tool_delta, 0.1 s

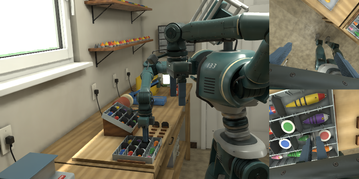R 31 539 1283, 0 100 0, 28 0 96, 12. L 130 227 875, 0 100 0, -8 0 100, 110. Base. Camera 603, -1 22 98, 100 5 0

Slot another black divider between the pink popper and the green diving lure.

R500500480 L500500500 B500500500
